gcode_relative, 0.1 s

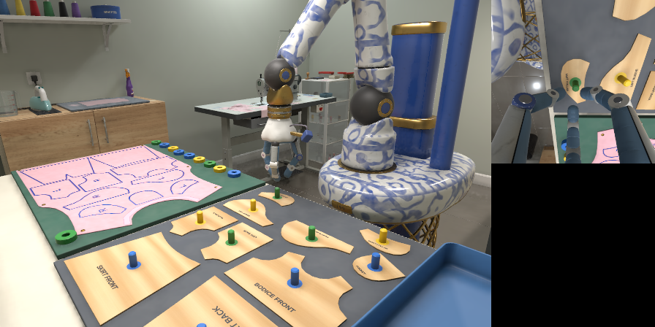R 311 -102 80, 0 0 -100, 87 -49 0, 25, tips 0 -21 146, 18 10 146, -18 10 146. Base. Camera 908 480 386, -61 -73 -32, -76 65 -3

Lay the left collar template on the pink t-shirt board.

G91 G1 X1.4 Y-0.1 Z-8.2 A0.0 B0.0 C0.0 S25.9
